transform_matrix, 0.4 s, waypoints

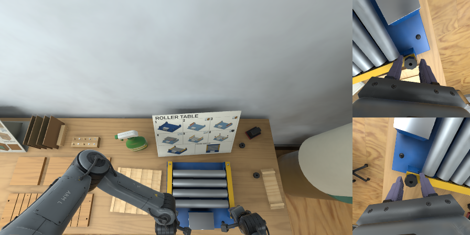R 82 -275 85, 0 0 -100, 90 44 0, 44. L 81 36 86, 1 0 -100, -83 56 -1, 44. Base. Head 0 69. Camera 216 0 1010, 36 0 -93, 0 -100 0
right matrix: -0.443 0.896 0.003 0.082 0.896 0.443 0.001 -0.275 0.000 0.003 -1.000 0.085; gripper: 0.044
left matrix: -0.560 -0.829 0.005 0.081 -0.829 0.560 -0.001 0.036 -0.002 -0.005 -1.000 0.086; gripper: 0.044
base: 0.000 0.000 0.000
head: 0.001 1.198

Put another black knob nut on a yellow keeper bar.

right matrix: -0.450 0.893 0.002 0.095 0.893 0.450 0.001 -0.287 0.000 0.002 -1.000 0.107; gripper: 0.052
left matrix: -0.515 -0.854 -0.069 0.104 -0.856 0.516 -0.003 0.072 0.038 0.058 -0.998 0.101
